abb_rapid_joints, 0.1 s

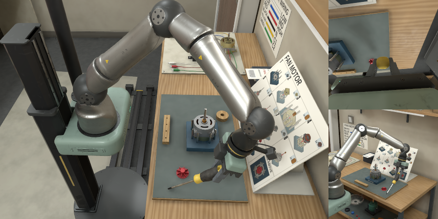R joints -2 42 -46 90 18 74 -46, 462 -268 116, -32 0 -95, -1 -100 0, 32. Torso joints 469. Base. Camera 342 -717 802, -5 72 -69, 100 5 -2
MoveAbsJ [-2.4,41.5,-46.4,90.4,17.8,74.4,-46.0], vmax, fine, tool0;
g_MoveTo 31.7;
Set_torso [469.1];
Set_base [0.0,0.0,0.0];

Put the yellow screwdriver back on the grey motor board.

MoveAbsJ [-0.9,43.5,-44.0,91.9,23.2,66.9,-47.8], vmax, fine, tool0;
g_MoveTo 27.9;
Set_base [0.0,0.1,0.0];
